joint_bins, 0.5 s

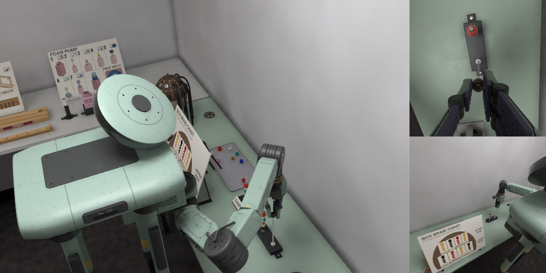R joints 91 107 -63 130 -60 99 -34, 522 -109 969, 0 0 -100, 98 -18 0, 15. Torso joints 608. Base. Camera -27 -1117 2096, 26 78 -57, 93 -37 -9

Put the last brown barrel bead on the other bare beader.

127 122 116 135 117 121 130 1 128 128 128 128
